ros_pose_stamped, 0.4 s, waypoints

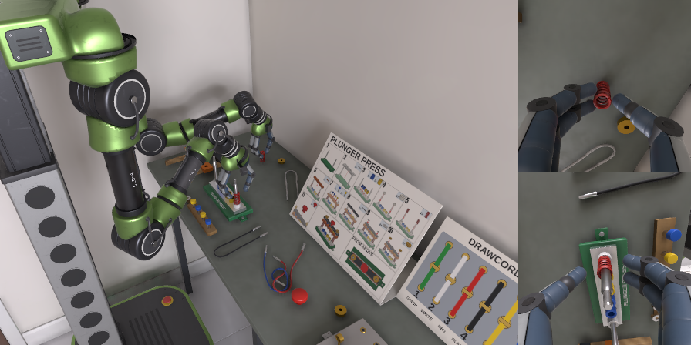R 405 -96 879, -3 -2 -100, -100 3 3, 43, tips 0 -31 145, 12 30 146, -12 30 146. L 635 138 823, 0 0 -100, 98 18 0, 19, tips 0 18 146, 12 -18 147, -12 -17 147. Base. Camera -43 -1072 1679, 39 72 -57, 87 -50 -4
right_pose: {position: {x: 0.4051, y: -0.0964, z: 0.8795}, orientation: {x: 0.697, y: -0.717, z: -0.002, w: 0.018}}
right_gripper: {position: 0.0432}
right_thumb: {thumb_x: 0.0000, thumb_y: -0.0306, thumb_z: 0.1453}
right_index: {index_x: 0.0115, index_y: 0.0297, index_z: 0.1461}
right_middle: {middle_x: -0.0115, middle_y: 0.0297, middle_z: 0.1463}
left_pose: {position: {x: 0.6354, y: 0.1379, z: 0.8228}, orientation: {x: 0.638, y: 0.770, z: 0.001, w: 0.001}}
left_gripper: {position: 0.0186}
left_thumb: {thumb_x: 0.0000, thumb_y: 0.0183, thumb_z: 0.1457}
left_index: {index_x: 0.0115, index_y: -0.0177, index_z: 0.1470}
left_middle: {middle_x: -0.0115, middle_y: -0.0170, middle_z: 0.1471}
base: {forward: 0.0000, left: 0.0000, turn_left: 0.000}

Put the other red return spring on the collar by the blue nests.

right_pose: {position: {x: 0.3802, y: -0.1845, z: 0.9030}, orientation: {x: 0.582, y: -0.813, z: 0.000, w: 0.005}}
right_gripper: {position: 0.0519}
right_thumb: {thumb_x: 0.0000, thumb_y: -0.0347, thumb_z: 0.1451}
right_index: {index_x: 0.0115, index_y: 0.0342, index_z: 0.1459}
right_middle: {middle_x: -0.0115, middle_y: 0.0342, middle_z: 0.1462}
left_pose: {position: {x: 0.6353, y: 0.1382, z: 0.8300}, orientation: {x: 0.639, y: 0.769, z: 0.000, w: 0.001}}
left_gripper: {position: 0.0000}
left_thumb: {thumb_x: 0.0000, thumb_y: 0.0014, thumb_z: 0.1393}
left_index: {index_x: 0.0115, index_y: -0.0040, index_z: 0.1421}
left_middle: {middle_x: -0.0115, middle_y: -0.0033, middle_z: 0.1422}
base: {forward: -0.0004, left: -0.0002, turn_left: 0.000}
